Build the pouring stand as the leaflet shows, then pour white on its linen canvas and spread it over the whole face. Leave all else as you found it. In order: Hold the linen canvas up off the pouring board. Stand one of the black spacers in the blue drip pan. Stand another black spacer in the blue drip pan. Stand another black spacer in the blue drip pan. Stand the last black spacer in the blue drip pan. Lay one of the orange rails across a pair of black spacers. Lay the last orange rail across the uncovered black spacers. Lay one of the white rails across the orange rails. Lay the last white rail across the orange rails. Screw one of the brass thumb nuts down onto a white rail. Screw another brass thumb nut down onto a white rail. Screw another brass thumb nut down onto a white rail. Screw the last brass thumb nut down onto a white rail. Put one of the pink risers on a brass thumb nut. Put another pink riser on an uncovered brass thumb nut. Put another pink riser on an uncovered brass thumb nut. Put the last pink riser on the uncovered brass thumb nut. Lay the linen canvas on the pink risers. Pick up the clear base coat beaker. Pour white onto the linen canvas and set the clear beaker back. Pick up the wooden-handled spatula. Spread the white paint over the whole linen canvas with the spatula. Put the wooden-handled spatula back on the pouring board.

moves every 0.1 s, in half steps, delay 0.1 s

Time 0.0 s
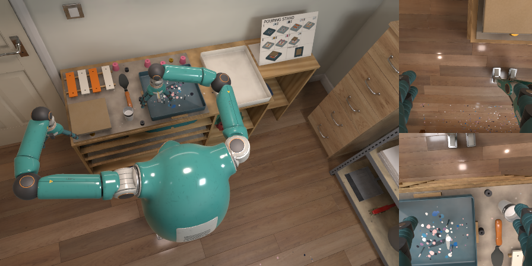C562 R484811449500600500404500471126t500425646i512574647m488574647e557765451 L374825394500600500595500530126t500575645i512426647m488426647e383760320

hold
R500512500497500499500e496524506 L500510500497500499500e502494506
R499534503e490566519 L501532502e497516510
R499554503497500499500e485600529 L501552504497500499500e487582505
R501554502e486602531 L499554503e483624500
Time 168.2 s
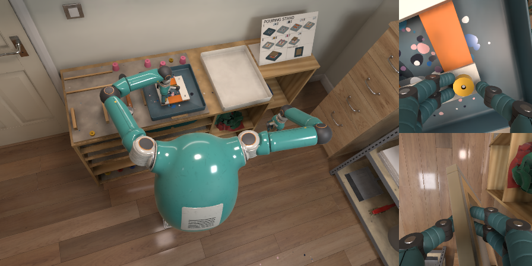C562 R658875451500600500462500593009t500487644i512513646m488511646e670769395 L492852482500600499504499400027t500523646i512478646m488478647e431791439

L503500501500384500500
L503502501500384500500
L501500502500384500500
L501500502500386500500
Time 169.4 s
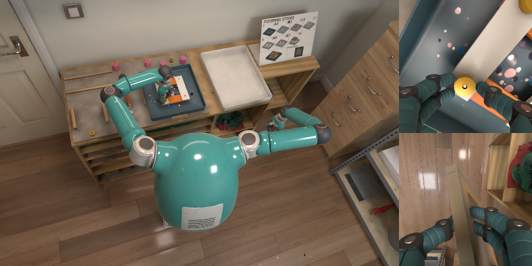C562 R658875451500600500462500593009t500487644i512513646m488511646e670770395 L492852483501600500553500585027t500523646i512478647m488478647e431791439

L498500501501386502500
L498500501500386500500
L498500501500384500500e500496500
L498500501498384501500
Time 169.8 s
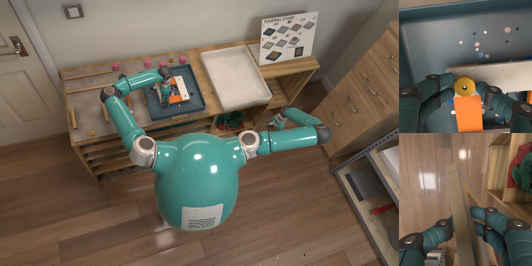C562 R658875451500600500462500593009t500487644i512513646m488511646e670770395 L492852483501600500472500596027t500523646i512478647m488478647e431792439

L497498499500384500500
L499500498500384500500
L499500498500386500500
L499500498498386501500
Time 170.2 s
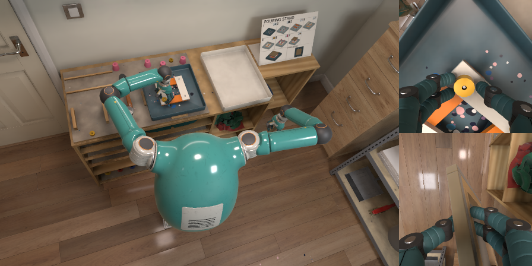C562 R658875451500600500462500593009t500487644i512513646m488511646e670770395 L492852483501600500409500542027t500523646i512478647m488478647e430791439

L499500498498392501500
L500500500500432500500e500494500
L500500500500476500500
hold
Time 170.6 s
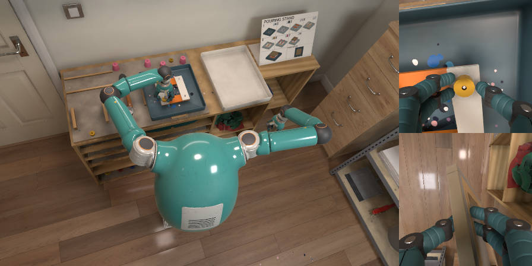C562 R658875451500600500462500593009t500487644i512513646m488511646e670770395 L492852482500600500402500483027t500523646i512478647m488478647e431792439

hold
L500500500500502500500t500494500i500504500m500505500
L500500500500504500500i500505500m500506500
L500500500500506500500t500494500i500505500
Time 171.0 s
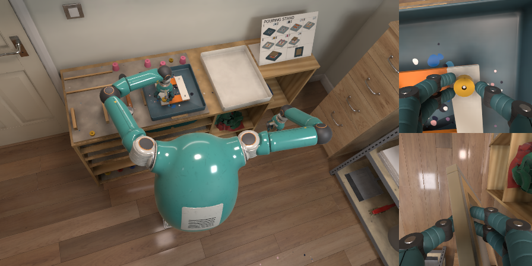C562 R658875451500600500462500593009t500487644i512513646m488511646e670769395 L492852482500600500401500483023t500520646i512480647m488480647e431791439

L500500500500508500500t500499499i500501500
L500502500500516500500t500492497i500505498m500505498
L500502500500530500500t500486494i500510496m500509496
L500500500500562500500t500481492i500513495m500513495
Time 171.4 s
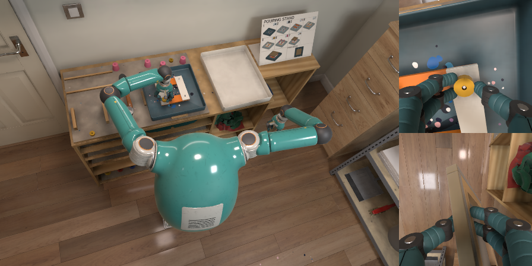C562 R658875451500600500462500593009t500487644i512513646m488511646e670769395 L492852482500600500400500492019t500519646i512482647m488482647e431791439

L501500502502596499500t500483493
L501500502502612499500
L503498501500614500500
L503498501500614500500
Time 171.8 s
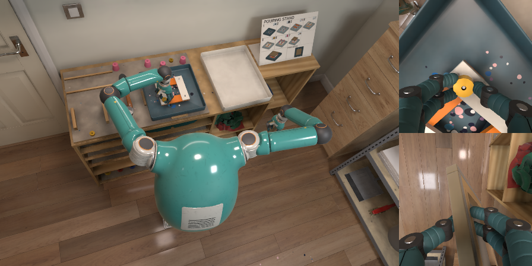C562 R658875451500600500462500593009t500487644i512513646m488511646e670769395 L491853483500600501418500558017t500517645i512483646m488483646e431791439

L502498499499616498500
L502498499499616498500
Rm500484492 L504498499500616500500
L503498497502616499500e503492501
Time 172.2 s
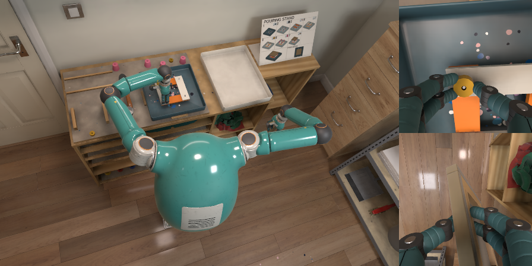C562 R658875452500600500462500593009t500487644i512513646m488511646e670769395 L492853483501600500489500599017t500517645i512483646m488483646e431792439

L503498497500616500500
L501498497500616500500
L501498497499616498500
L500498496499614498500
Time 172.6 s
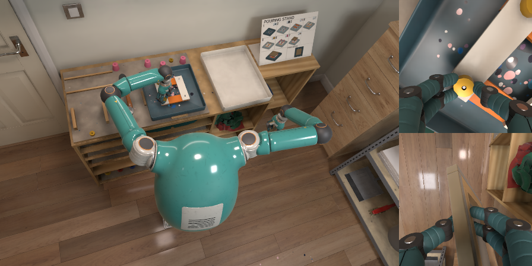C562 R658875452500600500462500593008t500486644i512513646m488511645e670769395 L492853483500600500568500574017t500518645i512483646m488483646e431791439

L500498496500614500500
L500498496500616500500
L499498496500616500500
L499498496499616498500
